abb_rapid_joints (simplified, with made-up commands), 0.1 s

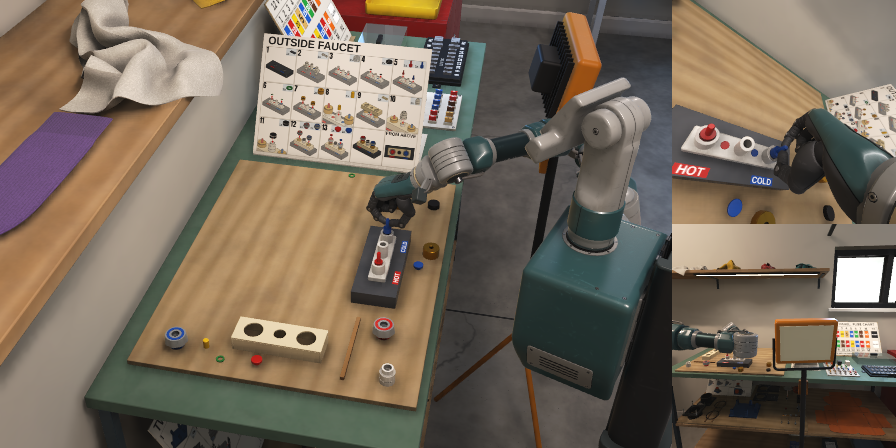R joints 74 70 -77 128 -130 69 -122, 500 -199 92, 8 -1 -100, 99 9 8, 0, tips 18 36 106, 19 53 108, 7 45 62, -10 42 56, -22 42 51. Torso joints 682. Base. Camera -155 1036 1152, 43 -67 -60, -85 -53 0
MoveAbsJ [74.3,69.9,-76.8,128.3,-130.5,68.5,-121.5], v10, fine, tool0;
g_MoveTo 0.0;
Set_thumb [17.8,35.5,106.3];
Set_index [18.9,53.1,107.8];
Set_middle [6.8,45.3,62.3];
Set_ring [-10.5,42.4,56.1];
Set_little [-21.9,41.7,51.0];
Set_torso [681.6];
Set_base [0.0,0.0,0.0];

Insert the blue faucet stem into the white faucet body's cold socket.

MoveAbsJ [73.8,69.9,-77.0,128.1,-131.1,68.1,-121.4], v20, fine, tool0;
Set_thumb [18.2,40.7,103.8];
Set_index [19.9,47.2,104.7];
Set_middle [6.8,44.5,62.8];
Set_ring [-10.7,42.6,55.8];
Set_little [-21.4,41.5,51.2];
